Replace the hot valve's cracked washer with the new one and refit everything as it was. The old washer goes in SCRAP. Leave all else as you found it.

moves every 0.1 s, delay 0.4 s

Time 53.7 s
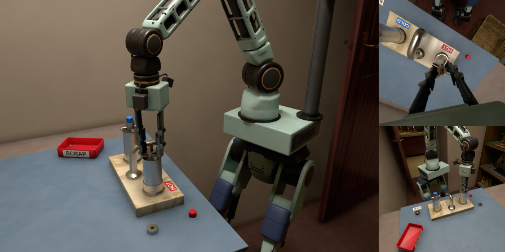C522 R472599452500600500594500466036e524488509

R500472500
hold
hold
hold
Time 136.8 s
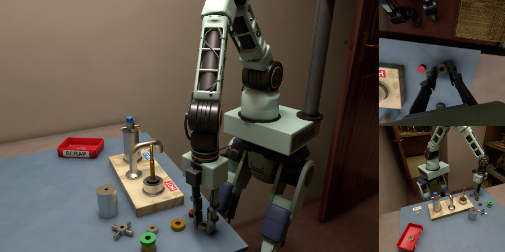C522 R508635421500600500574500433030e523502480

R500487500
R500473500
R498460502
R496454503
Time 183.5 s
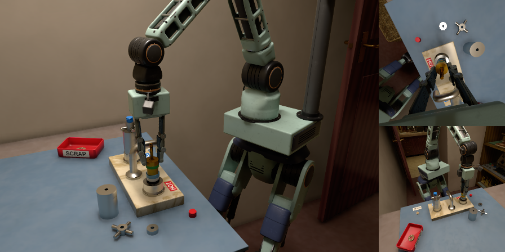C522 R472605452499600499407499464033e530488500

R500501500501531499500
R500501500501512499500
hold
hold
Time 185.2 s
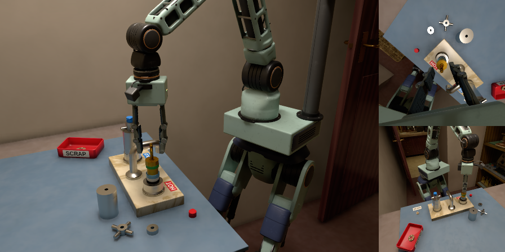C522 R472594451500600500400500504046e534486501

R460531480499490500500
R467537483499491501500
R478538489499491501500
R489532494499491501500e484516496
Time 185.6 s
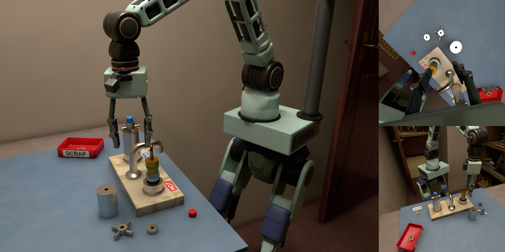C522 R459590444500600501400500493065e525493494

R496518498
hold
hold
hold
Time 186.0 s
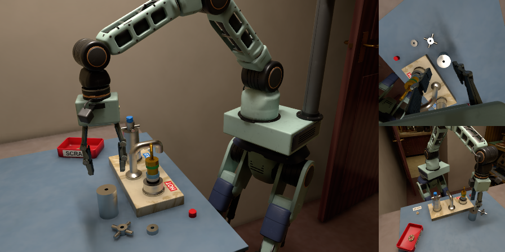C522 R445605437501600501402501479065e511506485

R500516500
R500531500
R500533500
R500524500
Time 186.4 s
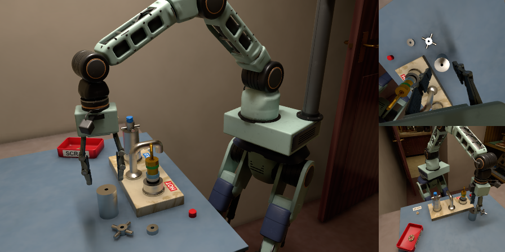C522 R444609436500600500403500475065e509508485

R501512500
R501504500
hold
R500500500500499500490
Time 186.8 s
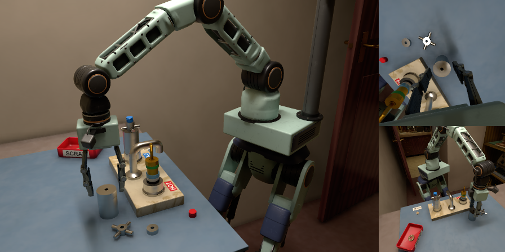C522 R443618436500600500403500475065e507511483

hold
R500500500500500500500
hold
hold
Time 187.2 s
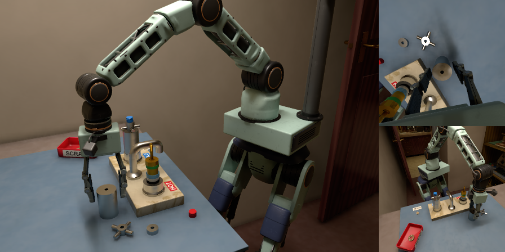C522 R444623436500600500403500475065e506512483

R500500500500500500460
R500500500500500500460
R500500500500500500460
R500500500500500500490
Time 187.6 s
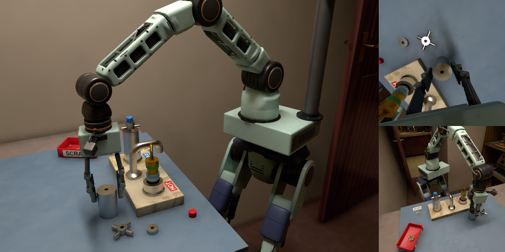C522 R444623436500600500403500474055e506512483

R500500500500500500490
R500500500500500500490
hold
hold
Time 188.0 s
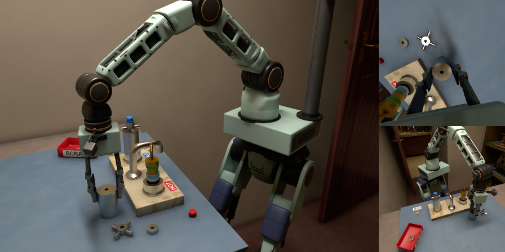C522 R444623436500600500403500474049e506512483

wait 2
R500487500
R500473500500498500500
R501459501500492500500
R503453502500487500500
R506450503500484500500
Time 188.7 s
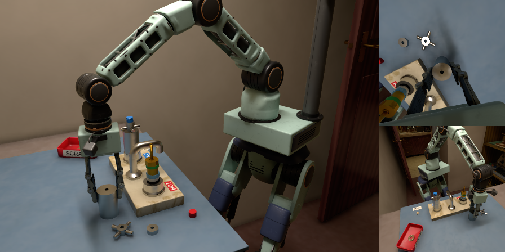C522 R444623436500600500403500474049e506512483

R511450505500483499500
R516453508500483499500
R520456511500484500500
R526461514500484500500
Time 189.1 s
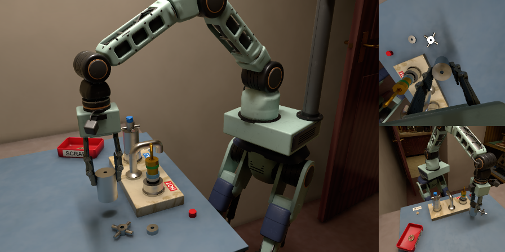C522 R444607437500600500407499464049e510506486

R532465516500484499500
R536473519501483499500
R538482520501483499500
R533494517500484499500
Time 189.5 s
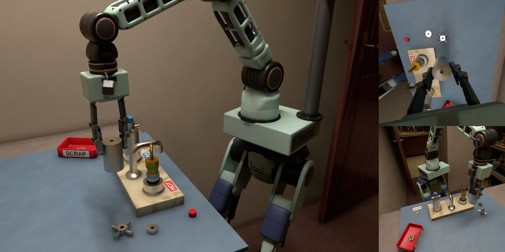C522 R450589439500600500417500444049e518496494

R524503513500485499500
R512505507501491499500
hold
R500500499500500500500
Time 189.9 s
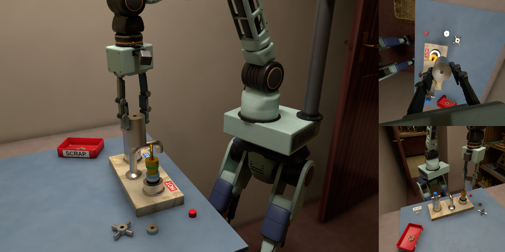C522 R464575447499600500434499425049e531486504

hold
hold
R500513500
R500527501
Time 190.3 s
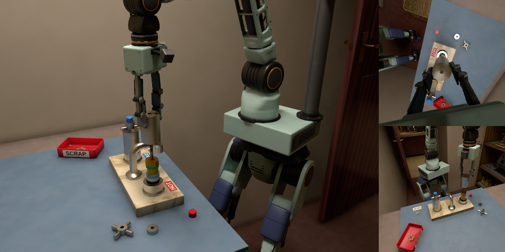C522 R473576452500600500448500414049e536484508

R500536500
R500537500
R500532500
R500523500
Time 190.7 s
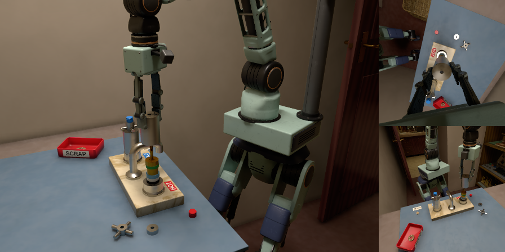C522 R473578452500600500448500414049e536484508

R501518500e492503499
R501517501
R500515501
R500511500
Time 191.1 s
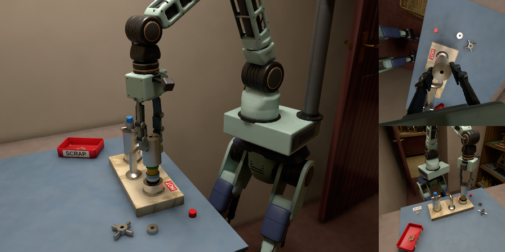C522 R472593452500600500448500414049e532486505

R500505500
R500501500
hold
hold
